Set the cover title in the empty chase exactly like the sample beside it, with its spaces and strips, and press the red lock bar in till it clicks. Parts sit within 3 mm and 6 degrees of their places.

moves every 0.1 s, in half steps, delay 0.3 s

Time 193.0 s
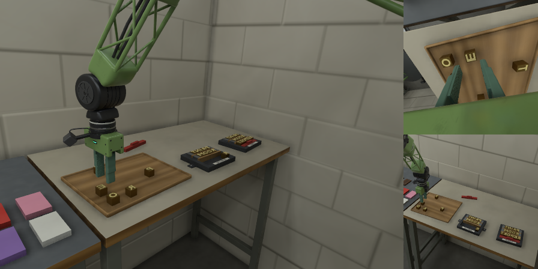C517 R435586399501600500420501561039e504437363

hold
hold
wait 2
R500514500500502500500
R500528500500504500500
R499534502500504500500
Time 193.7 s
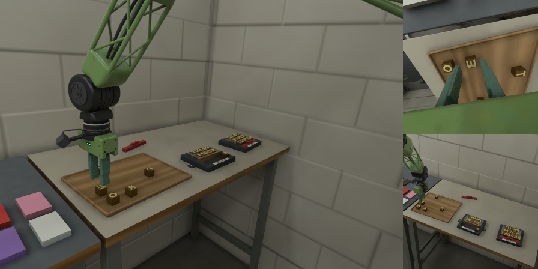C517 R434586398500600500420500560039e504437363

R502530501
R502520501500502500500
R500510500
hold
R500500500500500500473
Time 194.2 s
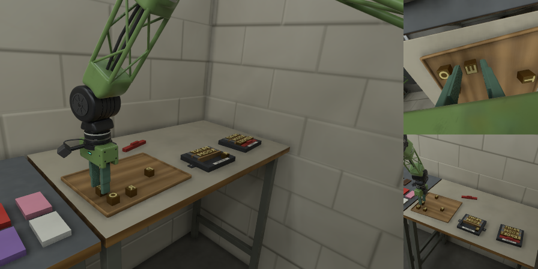C517 R434593398500600500422500562039e502442364

hold
hold
R500500500
hold
hold
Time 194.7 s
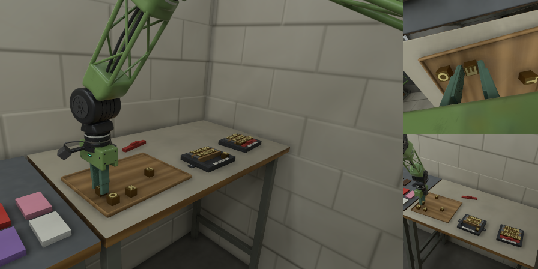C517 R434594398500600500422500563025e502443364

hold
hold
R500484500
R502468501
R513450511
R529446525
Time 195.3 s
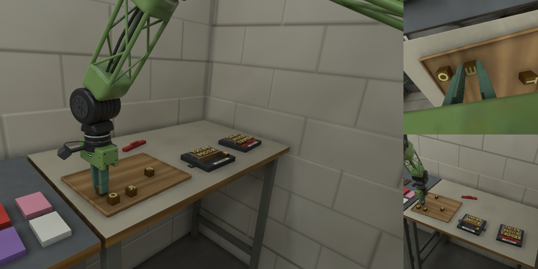C517 R434593398500600500422500563024e502442364

R553460544
R573484559500502500500
R581498570
R583500571
R582500569500502500500
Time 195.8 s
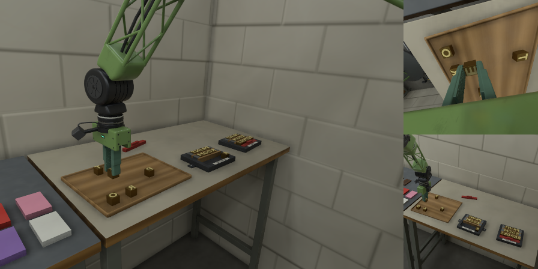C517 R445582407500600500423500563024e511431370

R582502569
R584500569501502498500
R584500569
R582502569
R582504569500502500500
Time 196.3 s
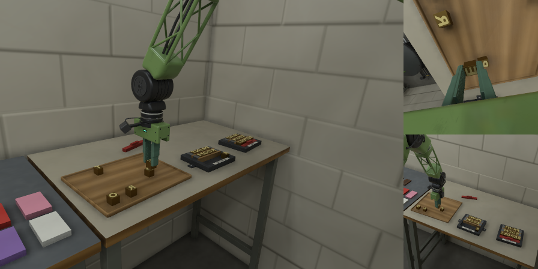C517 R468582427500600500424500565024e524427385

R581502570
R581500570500502500500
R582500569
R582502569501502498500
R582502569
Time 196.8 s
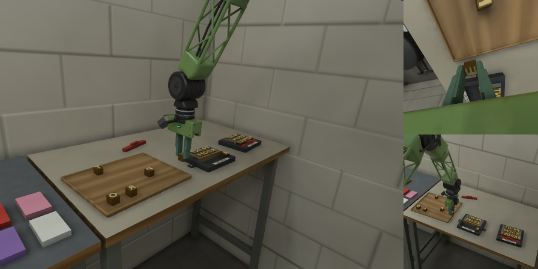C517 R489583444500600500424500566024e535425396

R582502569500502500500
R580500568
R573500563
R556500547
R534500529501502498500
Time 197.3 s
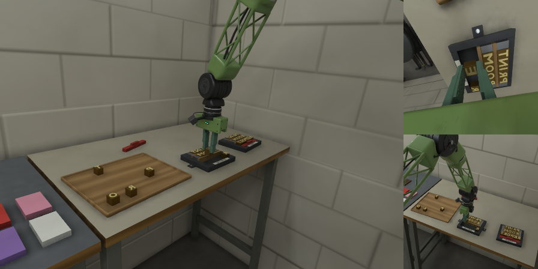C517 R514584465500600500426500567024e554425413

R515500512
hold
R502500501
hold
R500502500
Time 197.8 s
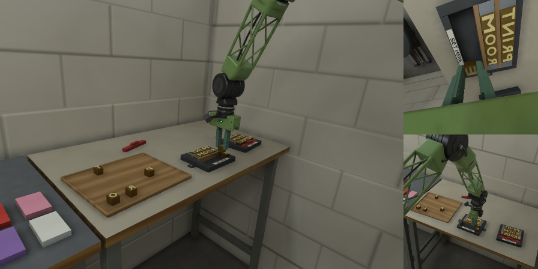C517 R523584472501600500426501567024e559426418

R499512497
R499524497
R500532500
R501530503
R503524503
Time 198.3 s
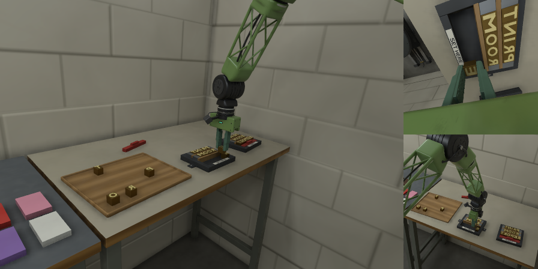C517 R523587472501600500426501568024e559428419

R504518501
R502510501
R499504502500500500510
R499500502500500500504
R500500500
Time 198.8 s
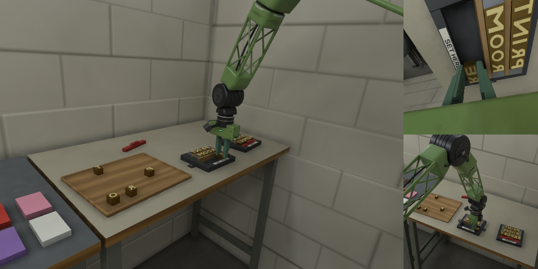C517 R523593473501600500426501567024e558432421

hold
hold
hold
hold
R500486500
R498470499
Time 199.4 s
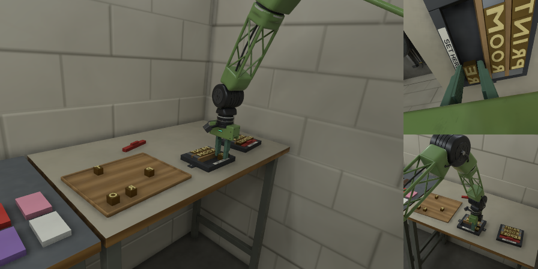C517 R523593473501600500426501567028e558432421

R487456489
R469454479500498500500
R443468461
R425488449500496500511
R413502445
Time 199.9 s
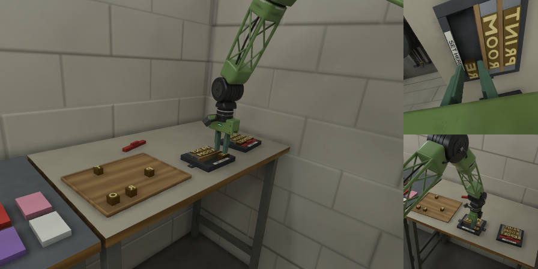C517 R520584471501600500426500567028e557426417

R414504443500496500500
R417506442500496500500
R416506443500496500500
R413506445
R414504443499498502500
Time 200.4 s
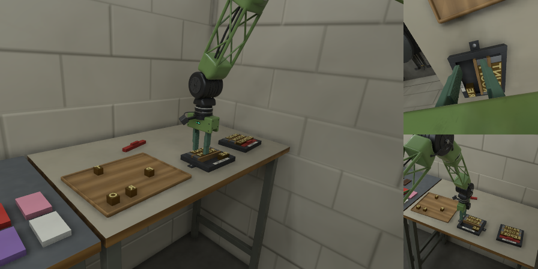C517 R497584455501600500424500565039e542427405

R416504443499496502500
R416504443500496500500
R420506445500496500500
R424506450
R445502464499498502500
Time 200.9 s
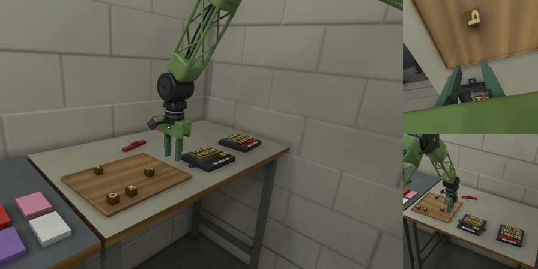C517 R474585439501600500422500562039e527431393

R466500476
R487500489
hold
hold
hold
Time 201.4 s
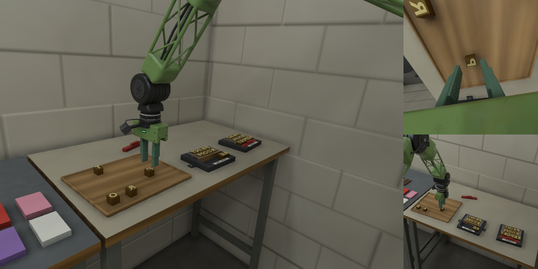C517 R461586431500600500421500561039e520434386

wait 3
R498514499500502500500
R498530499500504500500
R500536500500504500500
R500530500
R500518500
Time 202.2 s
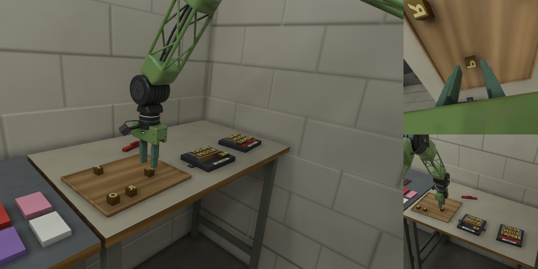C517 R460589431500600500421500562039e519436387

R500510500
hold
hold
R500500500500500500473
hold
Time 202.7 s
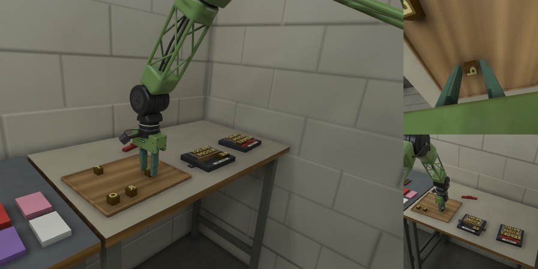C517 R461594431500600500422500563039e518439388

hold
R500502500
hold
hold
hold
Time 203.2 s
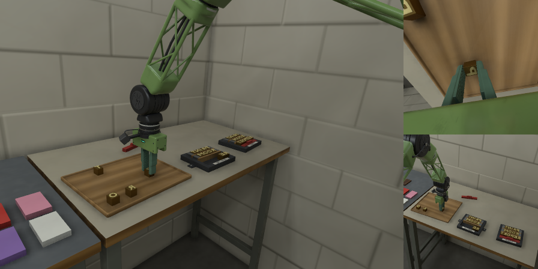C517 R461594431500600500422500563025e518439388

hold
R500488500
R502472501
R509454505500502500500
R521446514
R545458528
R567478544500502500500
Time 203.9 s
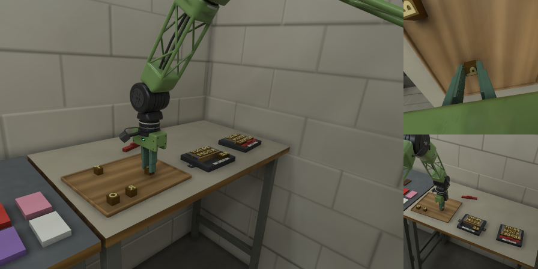C517 R461590431500600500422500563024e520435387

R579494553
R581500553501502498500
R581500553501502498500
R582502551500502500500
R583504554500502500500
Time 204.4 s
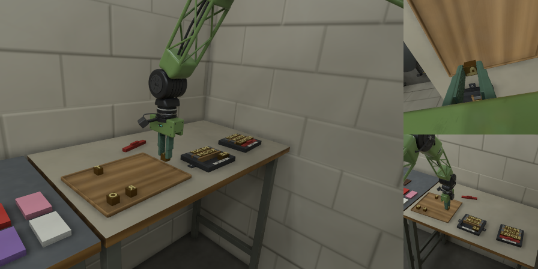C517 R477582441500600500423500564024e532428395

R584504552
R581502553500502500500
R581502553500504500500
R578502550
R571502546501502498500
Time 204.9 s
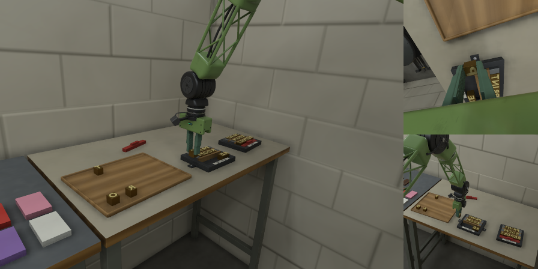C517 R500583456500600500424500565024e546425407

R552500533
R531500519500502500500
R514500509
hold
hold
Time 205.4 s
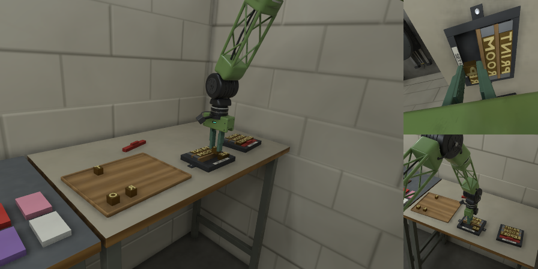C517 R518584468500600500426500567024e556425415

hold
R500512500
R501526498
R500534500
R502530501
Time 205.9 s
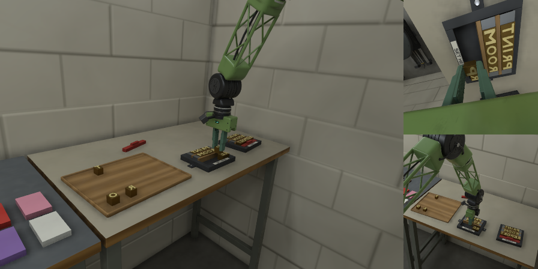C517 R519584468500600500426500568024e556426415

R501524503
R501518503
R501510503
R502504501500500500510
R502500501500500500504
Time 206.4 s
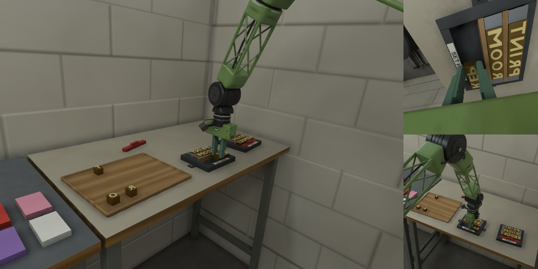C517 R519592468500600500426500568024e555431418

hold
R500500500
hold
hold
hold
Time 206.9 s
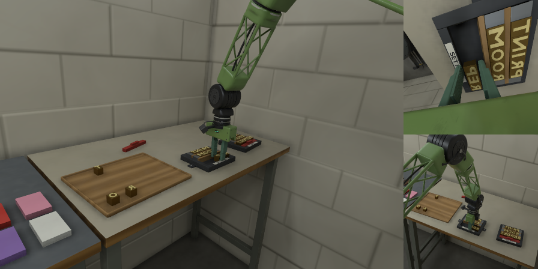C517 R520593469500600500426500568028e555432419

R500486500
R499470497
R488456485
R474454472
R455468453
R440486435500500500511
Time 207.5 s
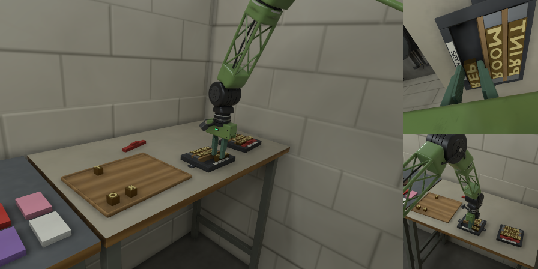C517 R519588468500600500426500568028e555427416

R430498427
R431502425
R432504426
R431504425
R431504425
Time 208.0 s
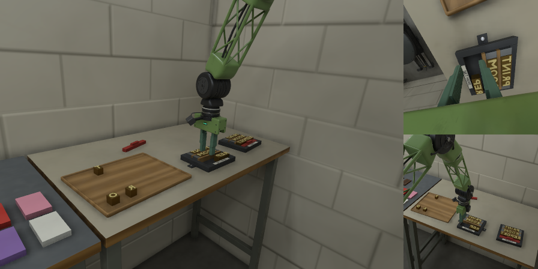C517 R504583452500600500426500567039e544422403

R432504426
R432504426
R431502425
R430502427
R430504427
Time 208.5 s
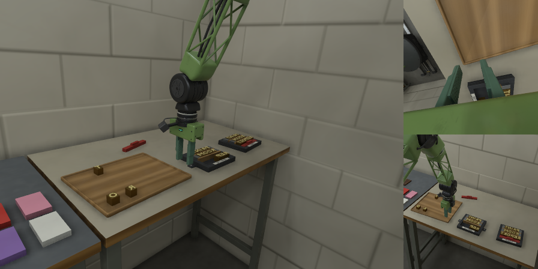C517 R485584431500600500426500567039e530423389

R431504425
R431504425
R432504426
R432504426
R434502428
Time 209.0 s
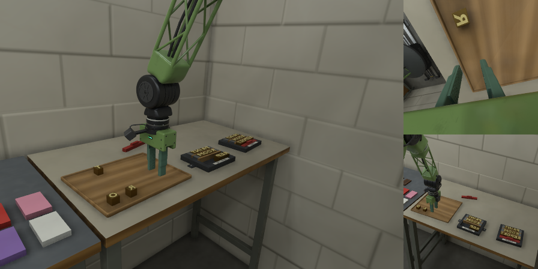C517 R466585411500600500426500567039e517425374

R440502435
R455502453
R472502471
R487500487
hold
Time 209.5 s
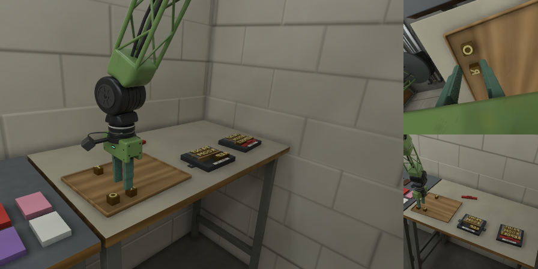C517 R448586391500600500426500567039e507428361

hold
hold
hold
hold
hold
R500516500500494500500
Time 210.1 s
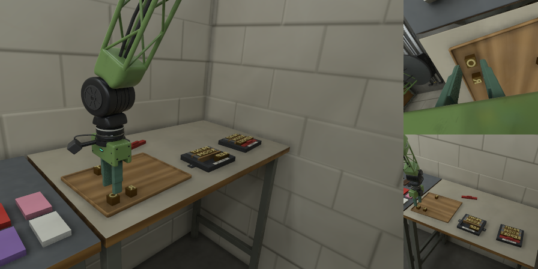C517 R446586389500600500426500567039e507429359

R500530500500490500500
R498534499500492500500
R500530500500494500500
R500520500
R499510502
R500502500
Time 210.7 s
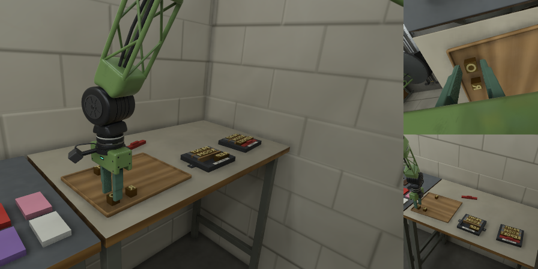C517 R446592389500600500422500563039e504434360

R500502500500500500473
hold
hold
hold
hold
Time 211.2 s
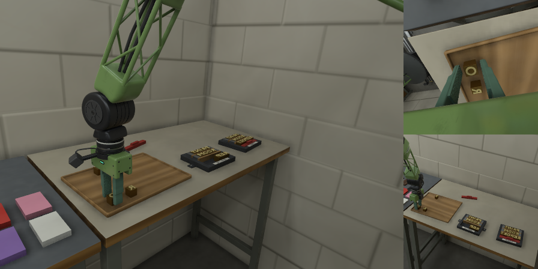C517 R445594389500600500422500562039e504435361

hold
hold
hold
hold
hold
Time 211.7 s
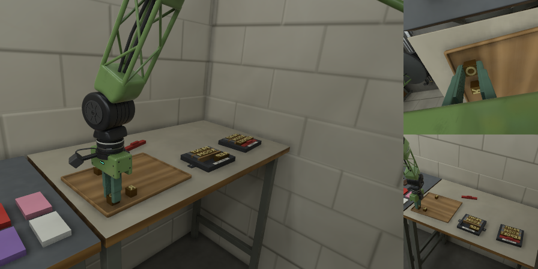C517 R445594389500600500422500562024e504435361

R500484500
R502466501
R513450513
R524446527500502500500
R546462550
R565484569
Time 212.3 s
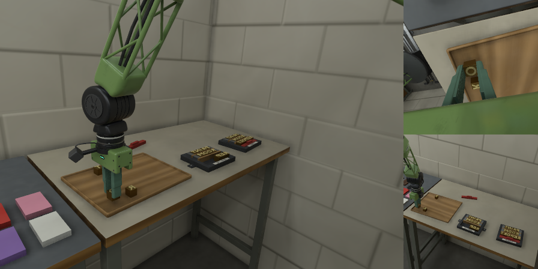C517 R446587390500600500422500562024e507430360

R573498578500502500500
R573500578
R573500578501502498500
R572502580
R572502580500502500500
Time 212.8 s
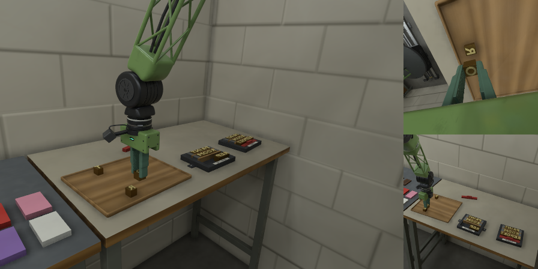C517 R463583408500600500423500564024e518423373

R573500578
R573502578500502500500
R573502576
R573502576500502500500
R573500578
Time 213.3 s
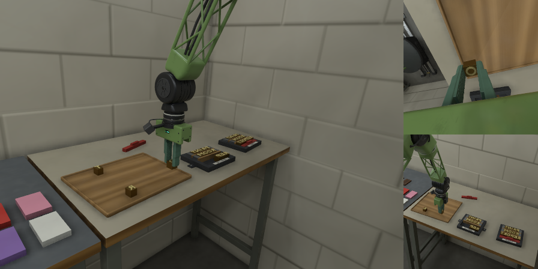C517 R483583430500600500424500565024e531422390

R572502580501502498500
R573502578
R569502575500502500500
R564500571
R549500553502502501500
